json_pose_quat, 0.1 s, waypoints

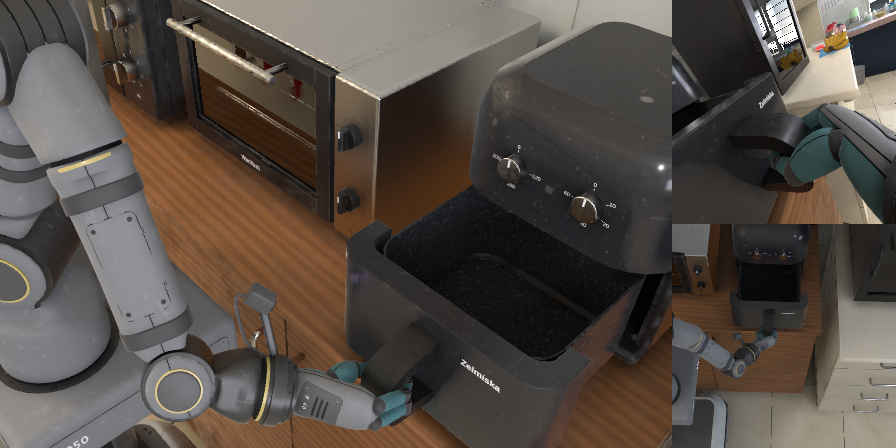R 428 209 919, 0 93 -37, 100 0 0, 0, tips 14 34 101, 17 42 101, 6 39 101. Camera 702 -136 1485, -56 52 -64, 68 73 1
{"arm": {"position": [0.428, 0.209, 0.919], "rotation": [0.397, -0.587, -0.584, -0.395], "gripper": 0.000, "thumb": [0.014, 0.034, 0.101], "index": [0.017, 0.042, 0.101], "middle": [0.006, 0.039, 0.101]}}

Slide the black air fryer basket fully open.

{"arm": {"position": [0.430, 0.205, 0.919], "rotation": [0.395, -0.587, -0.588, -0.393], "thumb": [0.018, 0.063, 0.083], "index": [0.017, 0.028, 0.093], "middle": [0.004, 0.034, 0.098]}}
